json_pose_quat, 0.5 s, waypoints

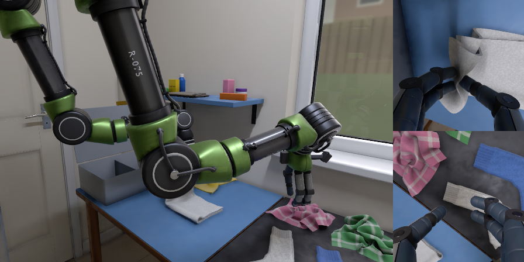R 526 -390 147, 9 0 -100, -70 -71 -7, 35, tips 0 -26 146, 12 26 147, -12 25 147. L 484 17 75, 0 32 -95, -8 -95 -32, 1, tips 0 9 142, 12 -10 145, -12 -9 145. Base. Camera -126 -588 467, 74 64 -22, 65 -76 1
{"right": {"position": [0.526, -0.390, 0.147], "rotation": [0.019, -0.923, 0.382, -0.040], "gripper": 0.035, "thumb": [0.000, -0.026, 0.146], "index": [0.012, 0.026, 0.147], "middle": [-0.012, 0.025, 0.147]}, "left": {"position": [0.484, 0.017, 0.075], "rotation": [0.161, -0.986, 0.042, 0.007], "gripper": 0.001, "thumb": [0.000, 0.009, 0.142], "index": [0.012, -0.010, 0.145], "middle": [-0.012, -0.009, 0.145]}, "base": [0.000, 0.000, 0.000]}

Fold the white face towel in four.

{"right": {"position": [0.527, -0.389, 0.147], "rotation": [0.017, -0.923, 0.382, -0.038], "thumb": [0.000, -0.028, 0.146]}, "left": {"position": [0.477, -0.028, 0.065], "rotation": [0.282, -0.959, 0.040, 0.012], "gripper": 0.000, "thumb": [0.000, -0.014, 0.129], "index": [0.012, 0.009, 0.135], "middle": [-0.012, 0.009, 0.136]}}
